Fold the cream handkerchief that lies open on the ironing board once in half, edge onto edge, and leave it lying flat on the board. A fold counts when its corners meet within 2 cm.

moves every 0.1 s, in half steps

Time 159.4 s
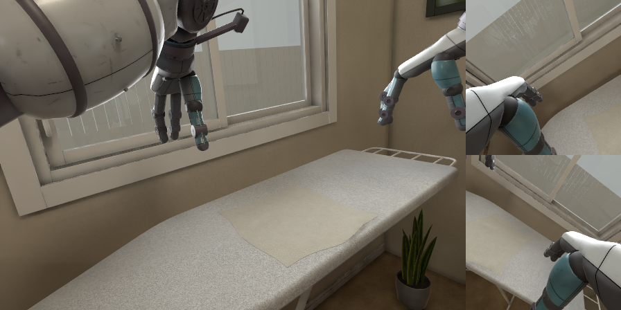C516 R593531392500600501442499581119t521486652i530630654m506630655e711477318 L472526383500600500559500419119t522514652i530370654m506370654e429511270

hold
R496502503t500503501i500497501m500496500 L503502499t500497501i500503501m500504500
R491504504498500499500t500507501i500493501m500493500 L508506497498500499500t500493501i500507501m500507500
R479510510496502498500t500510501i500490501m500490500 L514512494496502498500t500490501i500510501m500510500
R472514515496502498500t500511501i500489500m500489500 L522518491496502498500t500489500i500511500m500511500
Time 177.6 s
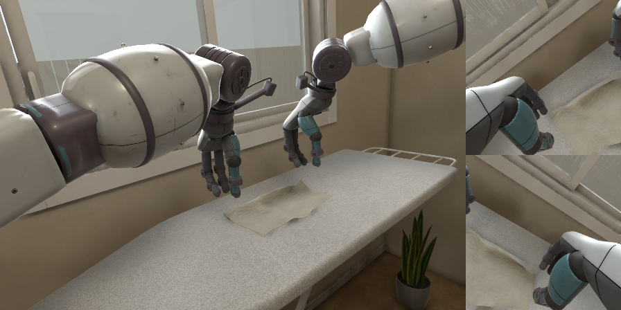C516 R541557425511598483448520583040t521528653i530588655m506588655e652472368 L490559392510598483552480417040t522472653i530412655m506412655e436519283

hold
hold
hold
hold
hold
hold
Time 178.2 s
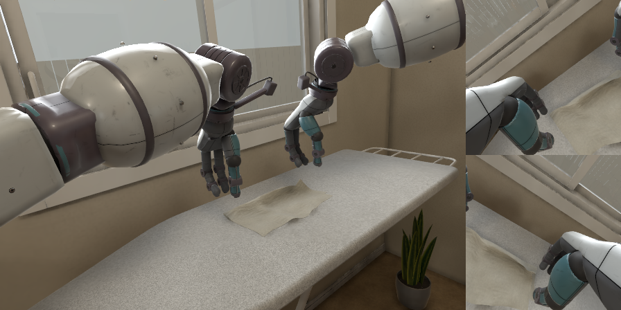C516 R542557425511598483448520583040t521528653i530588655m506588655e653472367 L490559392510598483552480417040t522472653i530412655m506412655e436518283

R500500500 L500500500
hold
hold
R501502494502496501500t500504500i500496500m500496500 L508500497502500501500t500495500i500503500m500504500
R501506485503492504500t500507500i500492500m500493500 L521504495504500502500t500492500i500507500m500508500
R502512474505486507500t500510500i500489500m500490500 L535508488507498504500t500489500i500510500m500511500
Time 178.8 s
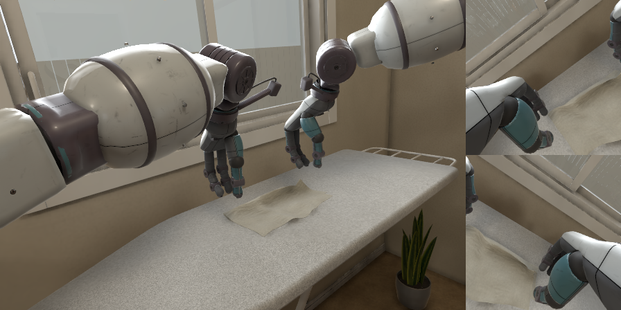C516 R542558424511598484446519582034t521531653i530585655m506585655e654472367 L491559391510598484552481417034t522469653i530414655m506415655e436518283

R504516466509480509500t500501500i500499500m500499500 L548510484509498504500t500495500i500510500m500506500
R505520462512476511500t500505499i500497499m500498499 L554512482512498508500t500496500i500505500m500506500
R506524461514474512500t499500500i500497500m500498500 L556518481512498508500t500500499i500501500m500502500e507496508
R504528466513472513500t500503500i500495500m500495500 L550524485513498509500t500495499i500502499m500503499
R503532472512474513500t500503500i500496500m500496500 L542528488512498508500t500498500i500502500
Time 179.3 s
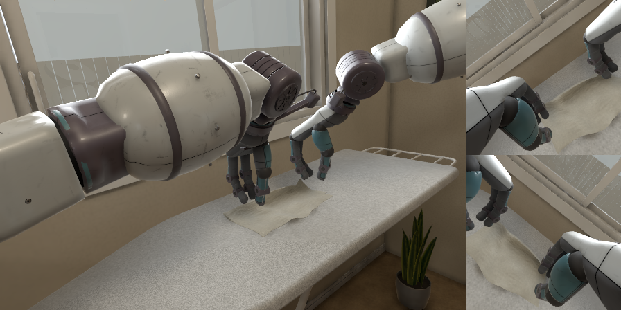C516 R542563416504600496429505570021t521536653i530578655m506579655e666479365 L504563388504600494554493416018t522462653i530423654m506424655e437518284

R499536484507482508500t501500500i500499500m500499500 L529536492511498505500t500498500i500502500
R497540492503492504500t501504499i500497499m500499499 L517542497507498504500t500495499i500504499m500502499
R496540500t500500501i500499500m500499500 L504546502t500501500i499500500m500499500
R496536504t500499500m501500500 L497542505502500501500t499501500i500499500m500499500
R497528505t500503499i500498499m500499500 L495536506i500498501m500499501e498514499
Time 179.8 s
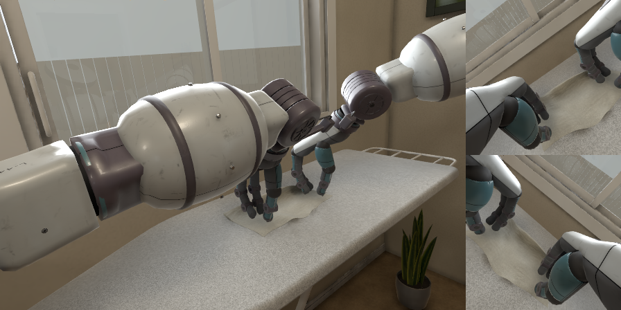C516 R542573414501600500424501565017t522538653i530575654m506577654e668484367 L507573388500600500556500417015t522459653i530425654m506424654e438524286

R497518505t500501500i500501500m500499500 L496526504
R498508504t500503500i500499500 L496512503
Rt500505499i500497499m500499499
Rt500510497i500494498m500498499
Rt499499501i500502501m500500501
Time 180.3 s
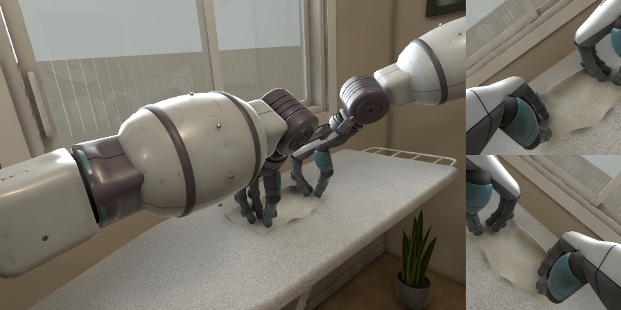C516 R541574415500600500424500565006t522546651i529570653m506575653e667484367 L507576388501600500556499417016t521460653i530424655m506424655e438525285

hold
Rm500501501
R500502500
hold
L500502500
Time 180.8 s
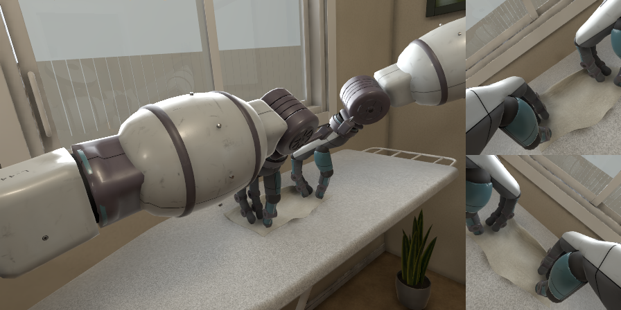C516 R541575415500600500424500565014t521541654i530575655m506576655e667484368 L507576388501600500556500417016t521460653i530424655m506424655e438525285

hold
hold
hold
R500502500
R499502502 L499502502
R495502506 L496502503
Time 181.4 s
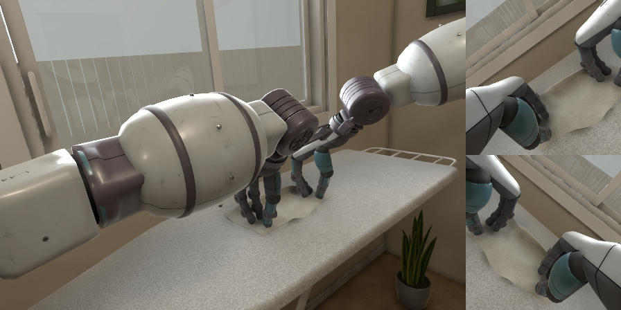C516 R541575415500600500424500565014t521541654i530575655m506576655e667484368 L507576388500600500556500417016t521460653i530424655m506424655e438525285

R490500511 L496502504
R486500515 L495500506
R485500517 L494500508
R484502519 L494500508
R484502519 L494502508
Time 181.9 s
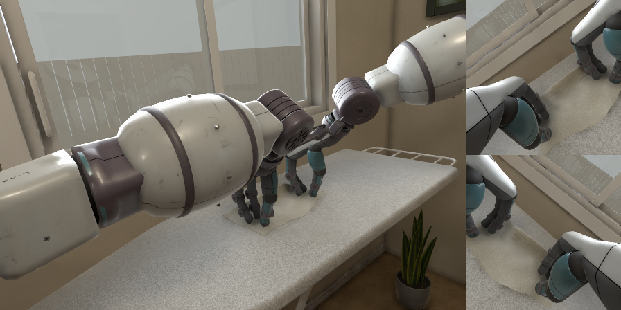C516 R538575418501600500424501565014t521541654i530575655m506576654e662483369 L505576390500600500556499417016t521460653i530424655m506424655e438526285

R485502517 L494502508
R485502517 L492502507
R484502519 L492502507
R484500519m500501500 L492502507
R484500519 L494502508
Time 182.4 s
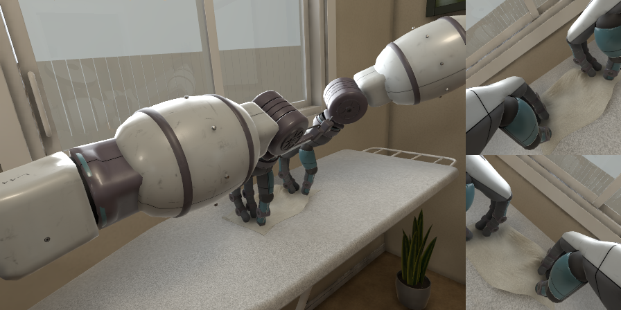C516 R534575423501600500424501565014t521541654i530575655m506575654e657482371 L503577391500600500555500417015t521460653i530424655m506425654e438526285

R485502517i501501499 L493502510
R485502517i501501500 L493500510m500499500
R485502517 L494500508
R487500513m500501501 L495502506
R492500512t501500499i499500500
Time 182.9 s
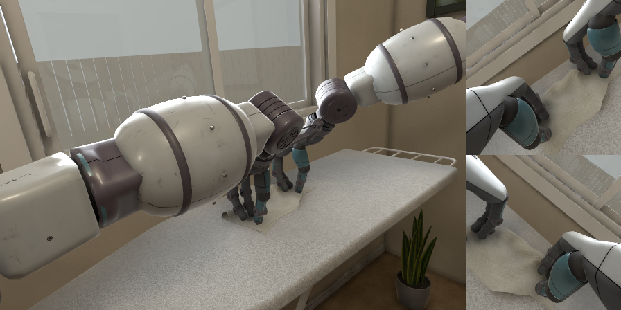C516 R530575427500600500424501565014t521540654i530576655m506575654e652482373 L502577393500600500556499417015t521460653i530425655m506424654e438526286

hold
Lt500500501
hold
Li500499500
hold
L501502498
R503502499 L502500496
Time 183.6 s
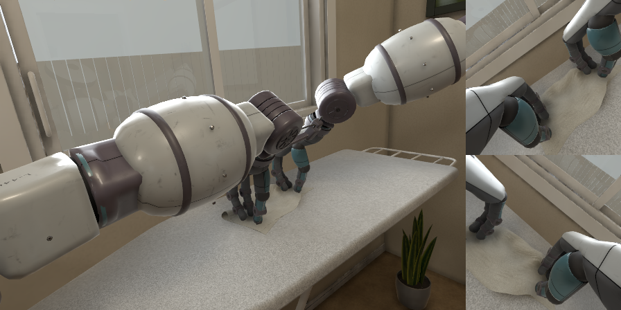C516 R530575427500600500424500565014t522541653i529575654m506576655e652482373 L502577393501600500556499417015t521459654i530424655m506424654e438526286

R504502497 L505500494
R505500498m500501500 L508500493t500501500
R505500498m500501500 L508502493
R504502497 L505500494
R501502498
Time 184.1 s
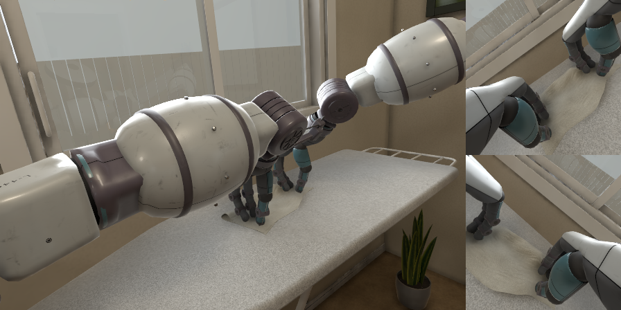C516 R531575427500600500424500565015t522541653i529575654m506577655e653482373 L503577392500600500556500417015t521459653i530424655m506424654e438527286

Lt500501500
hold
Rm500499500
hold
R500494500 L500494500
R499480502 L502480501
R499458502t500495501i500505500m500504500 L502460501t500504500i500497500m500497500
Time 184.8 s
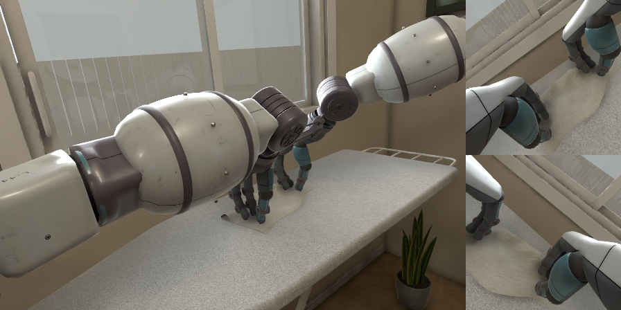C516 R531573427500600500424500565015t522541653i529576654m506576655e653482372 L504574392501600500556499417016t521460653i530424655m506424654e438526286

R502436501498502499500t500492501i500508500m500508500 L500440500498500499500t500507500i500493500m500493500
R511422496494508495500t500489500i500511500m500511500 L492424494495500497500t500510500i500490500m500490500e500458496
R521412495489518490500t500491500i500509500m500509500 L482412491488502492500t500509500i500491500m500490500e499454493
R532410489485524486500 L470410485483502489500i500494500m500494500e496452487
R545410487483526485500t500497500 L461412480479502487500
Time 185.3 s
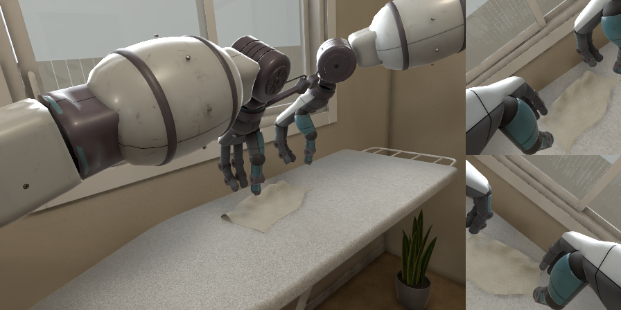C516 R536553425506599492433511573039t521529653i529588654m506588655e655475368 L500555389506599491554489417039t521471653i530413655m506412654e438517284

R553420484483526485500 L454418475481502488500
R557430484485524486500 L454428475483502489500
R549444487487520487500 L459440479487502491500
R538458490489514490500 L470458485487502494500
R525476495493508492500 L480476490e497484492
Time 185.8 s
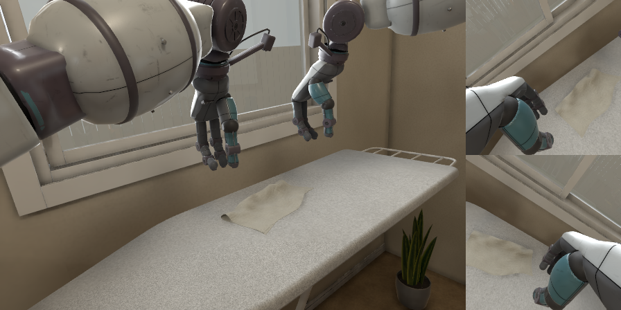C516 R548538421513597479447525581040t521528653i529588654m506588655e659468362 L490539383514597479551475418039t521472653i530412655m506412654e435510280

L493490496e501488498
R504498500499502497500 L498496499e502494501
Le500500500
hold
L500502500
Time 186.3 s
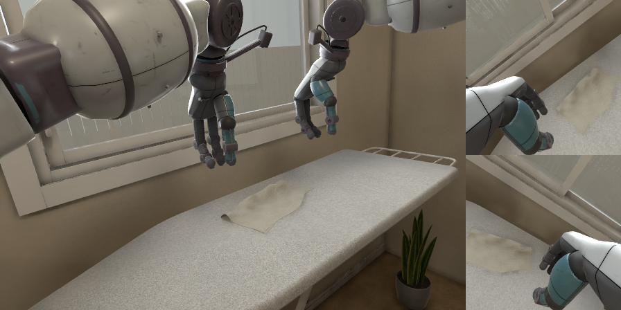C516 R549537421514597478449526582040t521528653i529588654m506588655e659467361 L490538383513597478552474418039t521472653i530412655m506412654e435509279

hold
hold
hold
hold
hold
hold
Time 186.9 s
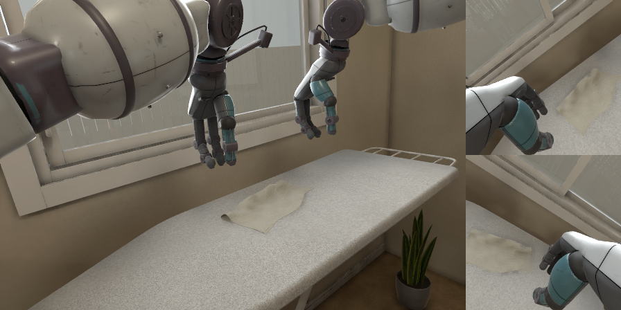C516 R549537421514597478449526582040t521528653i529588654m506588655e659467361 L490538383513597478552474418039t521472653i530412655m506412654e435509280

hold
hold
hold
hold
hold
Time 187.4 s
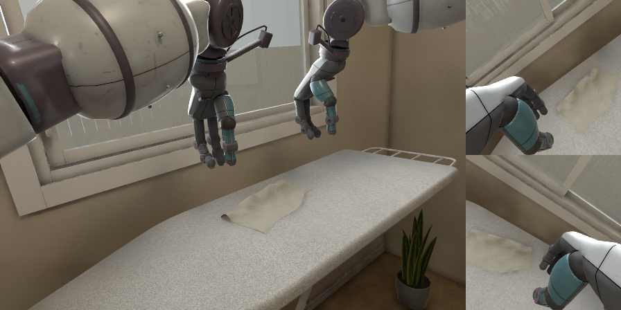C516 R549537421514597478449526582040t521528653i529588654m506588655e659467361 L490538383513597478552474418039t521472653i530412655m506412654e435509280

done
